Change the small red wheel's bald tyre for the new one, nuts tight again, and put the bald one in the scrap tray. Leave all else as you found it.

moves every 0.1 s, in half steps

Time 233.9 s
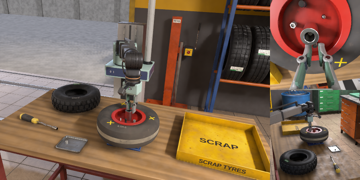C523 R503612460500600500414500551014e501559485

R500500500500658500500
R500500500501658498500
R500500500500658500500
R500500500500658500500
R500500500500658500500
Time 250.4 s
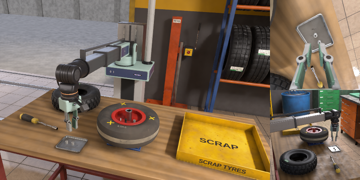C523 R442621434500600500439500421016e447566458

R564364512500650500500
R594390517500650500500
R623422521500648500500
R641452524500648500500
R649476525500648500500
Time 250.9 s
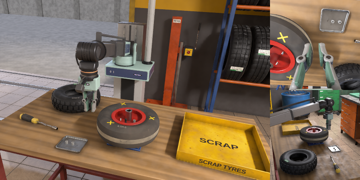C523 R464599437499600500402499521016e464547462

R653490526501648498500
R650498527501648498500
R644500525501648498500
R633502523500648500500
R616502521500650500500
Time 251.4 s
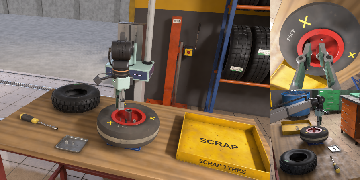C523 R491599442500600500458500591016e490546466

R596508518500652500500
R576522514498654499500
R557538509498646499500
R536550505500616500500
R518554503501578498500
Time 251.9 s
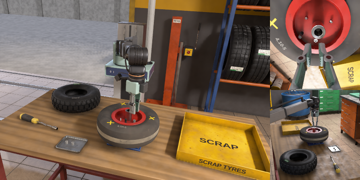C523 R507605445500600500559500581016e504551469

R506556500501542498500
R502554501
R500548500
R500540500
R500526500
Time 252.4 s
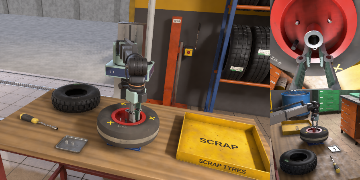C523 R507615445500600500569500573016e504560469

hold
hold
hold
R500500500500500500484
hold
hold
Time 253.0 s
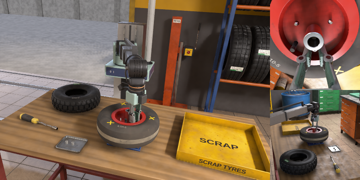C523 R507616445500600500569500573011e504561470

hold
hold
R500500500500470500500
R500500500500424500500
R500500500500382500500
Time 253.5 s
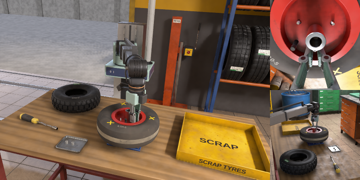C523 R507616445500600500558500582009e504561470

R500500500500360500500
R500500500500352500500
R500500500500350500500
R500500500500348500500
R500500500500348500500
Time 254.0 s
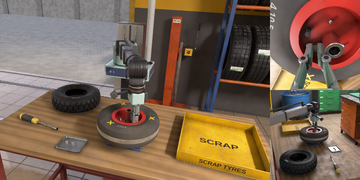C523 R507616445500600501462500593009e504561469

R500500500498348499500
R500500500500348500500
R500500500501344496500
R500500500501344496500
R500500500501346498500
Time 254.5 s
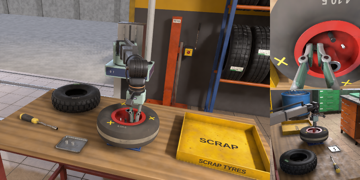C523 R507616445499600500401499513009e505561470

R500500500501348498500
R500500500501348498500
R500500500500348500500
R500500500500348500500
R500500500500348500500
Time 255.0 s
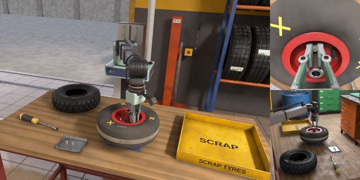C523 R507615445500600500440500420009e505561470

R500500500500376500500
R502500501500422500500
hold
R502500501500488500500
hold
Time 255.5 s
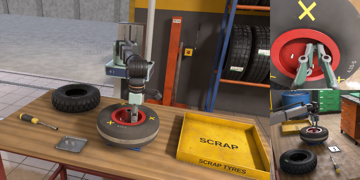C523 R507615445500600500491500400009e505561470

hold
hold
R502500501500500500510
R502500501500500500505
hold
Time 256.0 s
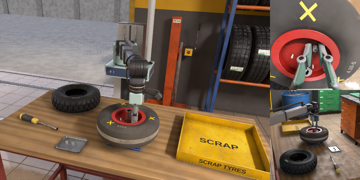C523 R507615445500600500492500400014e505561470

hold
R498498499500508500500
R501488498500530500500
R501480498500560500500
R503482499500596500500
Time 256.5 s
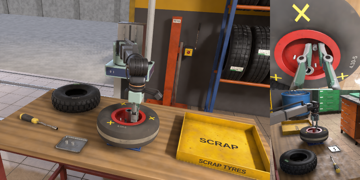C523 R507614445500600500479500402014e505560470

R503490499500624500500
R501498498500642500500
R501500498500648500500
R501500498500650500500
R500500500500650500500
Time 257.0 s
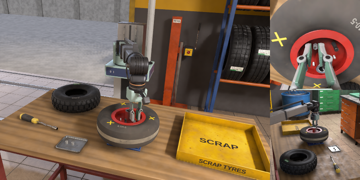C523 R508613444500600500405500468014e505559469

R500500500500652500500
R500500500500652500500
R500500500500652500500
R500500500500650500500
R500500500500650500500
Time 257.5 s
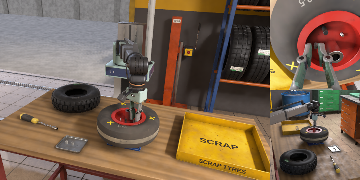C523 R508613444500600500425500566014e505559469

R500500500500650500500
R500500500500652500500
R500500500500652500500
R500500500500652500500
R500502500500650500500
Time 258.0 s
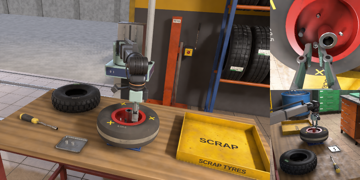C523 R508613445500600500510500600014e505559469

R497500501500650500500
R497502501500644500500
R497508501500622500500
R499516502500592500500
R499516502500554500500
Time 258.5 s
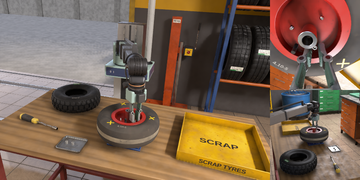C523 R507614445501600500587500549014e504560470

hold
hold
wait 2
R500498500500500500486
hold
hold
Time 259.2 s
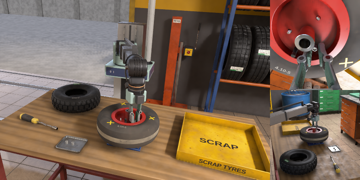C523 R507615445501600500590500543014e504561470

R500500500
hold
hold
R500500500500490500500
R500500500500450500500
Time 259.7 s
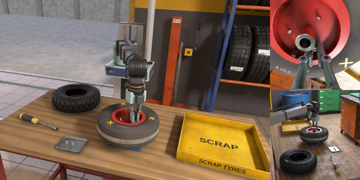C523 R507615445500600500589500545009e504561470

R500500500500404500500
R500500500500370500500
R500500500500356500500
R500500500500352500500
R500500500500350500500
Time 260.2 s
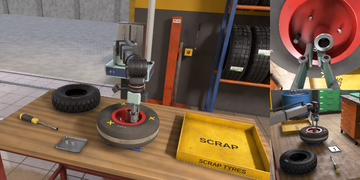C523 R507615445500600500521500598009e504561470

R500500500500350500500
R500500500500348500500
R500500500500348500500
R500500500500348500500
R500500500500350500500
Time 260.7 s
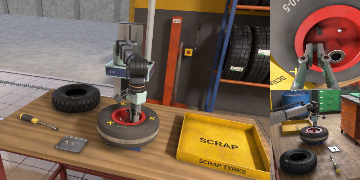C523 R507615445498600501426498568009e505561469

R500500500501348498500
R500500500500348496500
R500500500501348498500
R500500500500350500500
R500500500500350500500
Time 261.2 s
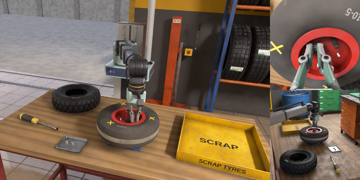C523 R507615445500600500405500470009e505561470

R500500500500350500500
R500500500500348500500
R500500500500348500500
R500500500500360500510
R500500500500400500505
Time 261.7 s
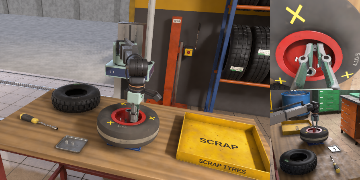C523 R507615445500600500476500403009e505561470

hold
R500500500500478500500
R500498500500500500500
R501490498500528500500
R503484499500560500500
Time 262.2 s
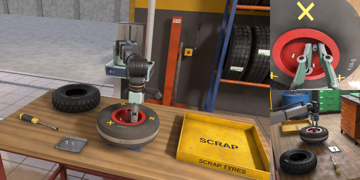C523 R507614445500600500484500401014e505560470

R503486499500598500500
R503492499500624500500
R501498498500640500500
R501500498500648500500
R500500500500650500500
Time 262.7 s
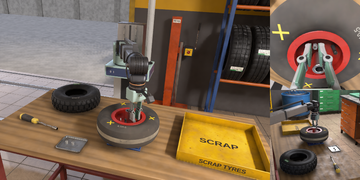C523 R507613444500600500420500441014e505559469

R500500500500652500500
R500500500500650500500
R500500500500650500500
R500500500500650500500
R500500500500652500500
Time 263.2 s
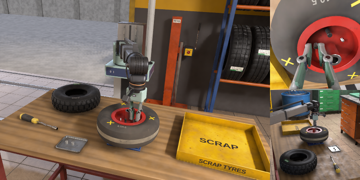C523 R507613445500600500413500549014e505559469

R500500500500652500500
R500500500500652500500
R500500500500650500500
R500500500500650500500
R500500500500650500500
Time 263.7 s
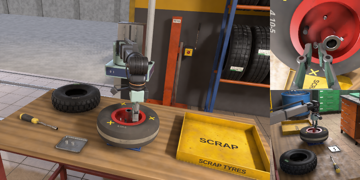C523 R507613445500600500499500600014e505559469

R500500500500652500500
R499500502500652500500
R497502501500646500500
R497510501500622500500
R497516501500590500500
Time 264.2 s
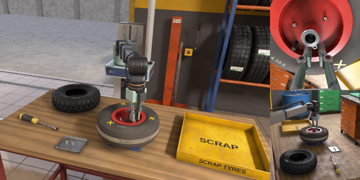C523 R507613445500600500582500557014e504559469

R499516502500554500500
hold
hold
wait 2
R500498500500500500486
hold
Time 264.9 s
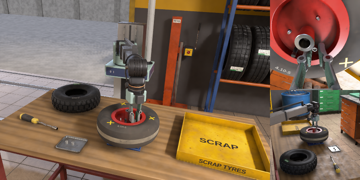C523 R507615445500600500591500542014e504561470

hold
R500500500
hold
R500500500500470500500
R500500500500426500500
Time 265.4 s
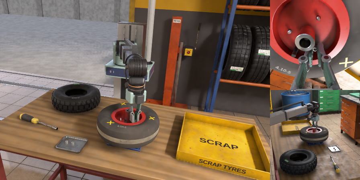C523 R507615445500600500589500545009e504561470

R500500500500384500500
R500500500500362500500
R500500500500352500500
R500500500500350500500
R500500500498348499500
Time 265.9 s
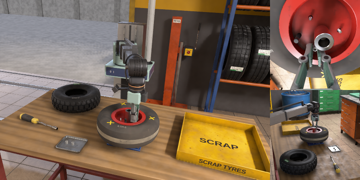C523 R507615445500600500521499598009e504561469

R500500500498350499500
R500500500500350500500
R500500500500350500500
R500500500500348500500
R500500500500348500500
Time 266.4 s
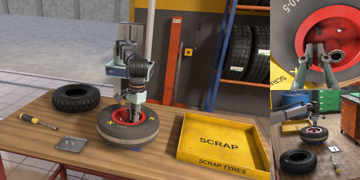C523 R507615445499600500427499568009e505561470

R500500500501346496500
R500500500501348498500
R500500500500350500500
R500500500500350500500
R500500500500350500500
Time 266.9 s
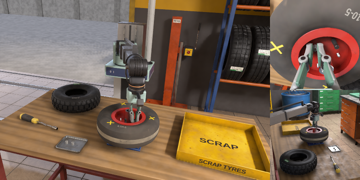C523 R507615445500600500405500470009e504561470

R500500500500348500500
R500500500500348500500
R500500500500350500510
R500500500500378500505
R500500500500424500500
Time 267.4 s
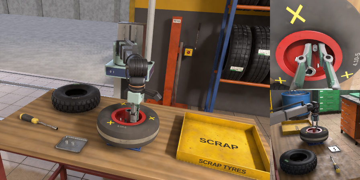C523 R507615445500600500476500403020e505561470

R500500500500464500500
hold
R500494500500514500500
R503486499500544500500
R503484499500580500500
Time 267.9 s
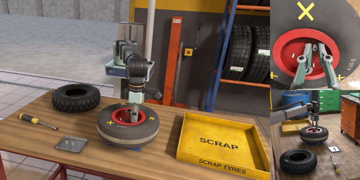C523 R507614445500600500484500401014e505560470

R503488499500612500500
R501496498500634500500
R501500498500644500500
R501500498500650500500
R500500500500650500500
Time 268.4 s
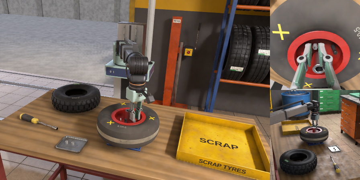C523 R507612444500600500420500440014e505559469

R500500500500652500500
R500500500500650500500
R500500500500652500500
R500500500500650500500
R500500500500652500500
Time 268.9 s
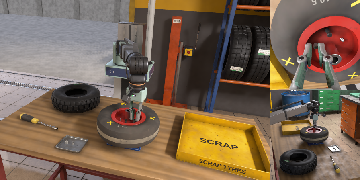C523 R507612444500600500408500540014e505559469

R500500500500650500500
R500500500500652500500
R500500500500650500500
R500500500500652500500
R500500500500650500500
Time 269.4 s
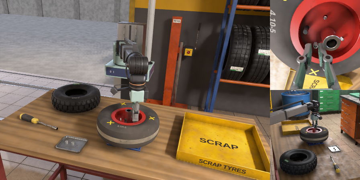C523 R507612444500600500499500600014e505559469

R500500500500652500500
R499500502500650500500
R497506503500634500500
R497514503500608500500
R497516501500572500500
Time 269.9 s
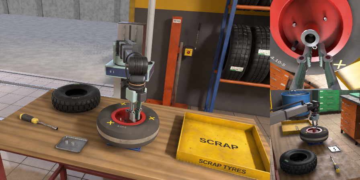C523 R507613445500600500582500557014e504559469

R500512500
hold
hold
hold
R500500500500500500486
hold
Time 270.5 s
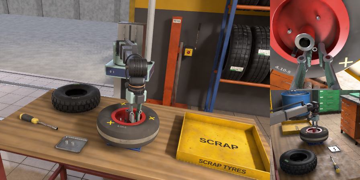C523 R507615445500600500590500543014e504561470

hold
hold
hold
R500500500500472500500
R500500500500426500500
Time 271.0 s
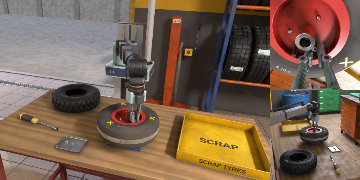C523 R507615445500600500589500545010e504561470

R500500500500384500500
R500500500500362500500
R500500500500354500500
R500500500500350500500
R500500500500348500500
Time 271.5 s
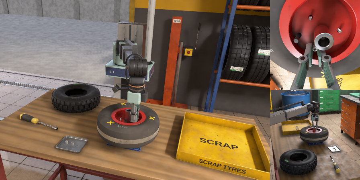C523 R507615445500600500521500598010e504561469

R500500500500348500500
R500500500500350500500
R500500500500350500500
R500500500500350500500
R500500500500348500500
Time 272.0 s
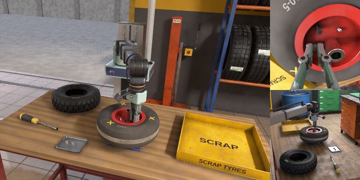C523 R507615445499600501434499575010e505561470

R499500497501348498500
R499500497500348496500
R499500497499348497500
R499500497501346496500
R501500498501348498500
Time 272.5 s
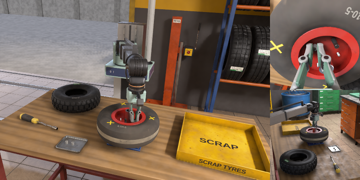C523 R507615445500600500405500469009e504561470

R501500498500350500500
R501500498498350499500
R501500498500350500510
R503500499500378500505
R503500499500422500500
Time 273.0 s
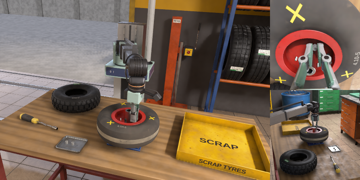C523 R507615445499600500476500403015e505560470

hold
hold
hold
hold
R500494500500518500500
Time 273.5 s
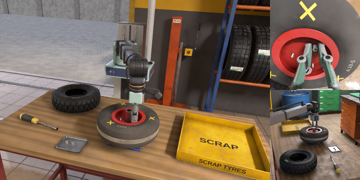C523 R507615445500600500492500400014e505560470

R501486498500544500500
R503484499500580500500
R503488499500612500500
R503496499500634500500
R501500498500644500500
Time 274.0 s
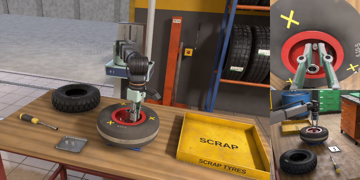C523 R507612445499600500441500419014e505559469

R501500498500648500500
R500500500500650500500
R500500500500652500500
R500500500500652500500
R500500500500652500500
